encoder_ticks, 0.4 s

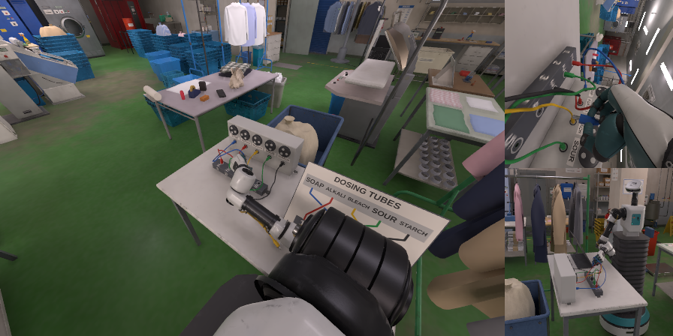R joints -1 24 103 -29 -58 -7, 453 -489 962, 9 -84 -54, 100 8 5, 2, tips 17 35 106, 18 58 109, 6 45 63, -10 42 56, -22 42 51. Torso joints 408. Base. Head -49 44. Camera 49 -67 1515, 47 -54 -70, -75 -66 0
2035,2327,3223,1721,1386,1972,2,17,35,106,18,58,109,6,45,63,-10,42,56,-22,42,51,408,0,0,2048,1495,2545

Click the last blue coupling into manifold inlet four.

2044,2329,3074,1644,1503,2044,0,21,57,91,23,36,92,6,44,63,-10,43,56,-22,42,51,408,0,0,2048,1494,2546
